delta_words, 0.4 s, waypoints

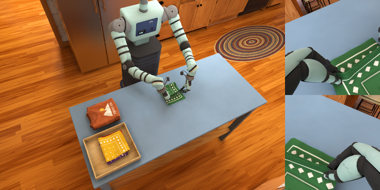R 234 1210 819, 27 85 45, 42 31 -85, 0, tips 12 32 105, 15 44 106, 2 43 107. L 344 1213 881, -51 86 6, -42 -31 85, 0, tips 11 -32 106, 19 -42 105, 3 -42 107. Base. Camera 2098, 2 82 57, 100 -3 0

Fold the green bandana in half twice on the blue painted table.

R left 1 up 1 away 1 tipaway 0t503519493i501488495m501492495 L up 1 away 1 tipaway 0t502483496i498509497m501507497 B500500500
